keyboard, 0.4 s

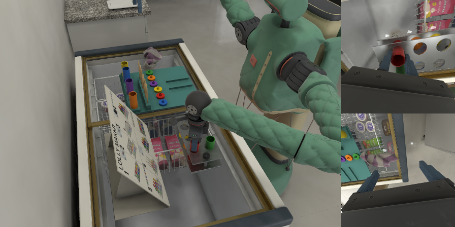R -188 633 1605, 0 100 0, -32 0 95, 110. L 93 830 740, 0 100 0, 13 0 99, 34. Base. Camera 906, 0 67 74, 100 0 0

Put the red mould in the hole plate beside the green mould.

L> r1 z18
